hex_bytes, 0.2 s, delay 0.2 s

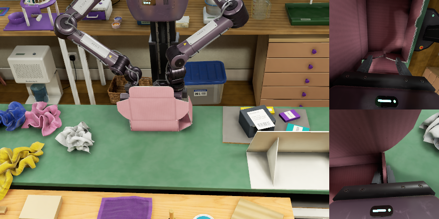R -203 1170 1306, -4 74 -67, -100 1 7, 13. L 2 1129 1320, 0 100 0, 7 0 100, 68. Base. Camera 1203, -3 65 76, 100 5 0

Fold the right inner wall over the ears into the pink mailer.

7EB7F9827800800800E61800800800800800800611800800800
